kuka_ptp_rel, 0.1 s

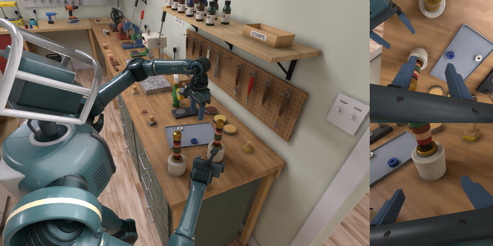R joints 45 15 -54 92 -136 46 0, 553 89 78, 50 72 -49, 82 -57 0, 98. L joints 111 35 -91 81 -75 104 -120, 509 192 272, 0 0 -100, -23 97 0, 51. Torso joints 417. Base. Camera 235 -525 778, 24 77 -59, 96 -27 3

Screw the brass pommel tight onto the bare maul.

END
